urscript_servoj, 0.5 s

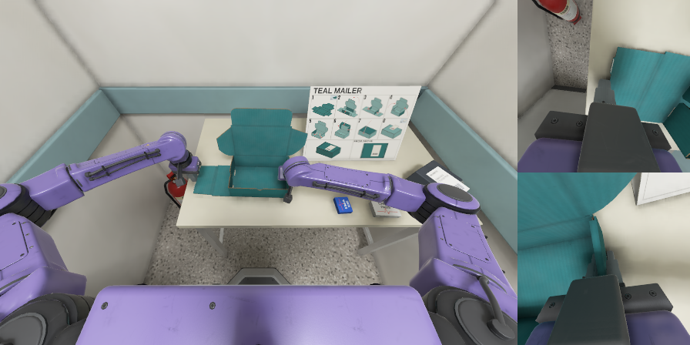R joints 69 43 92 115 -113 -94 107, 519 -118 24, 53 -2 -85, -4 -100 0, 14. L joints 85 59 80 104 -75 -87 71, 511 266 16, 10 0 -100, -3 -100 -1, 0. Torso joints 705. Base. Head 0 55. Camera 119 2 610, 58 0 -82, 0 -100 0
servoj([1.1959, 0.7546, 1.6080, 2.0132, -1.9691, -1.6332, 1.8742]) # right
rq_move(218) # right
servoj([1.4882, 1.0220, 1.3986, 1.8087, -1.3016, -1.5240, 1.2349]) # left
rq_move(255) # left
set_torso([0.705])
set_base([0.000, 0.000, 0.0000])
set_head([-0.0007, 0.9608])

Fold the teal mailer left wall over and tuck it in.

servoj([1.1781, 0.7515, 1.5959, 1.9955, -2.0191, -1.5993, 1.8688]) # right
rq_move(227) # right
servoj([1.4578, 1.1451, 1.4799, 1.7937, -1.0996, -1.3386, 0.9706]) # left
set_base([0.000, 0.000, 0.0001])
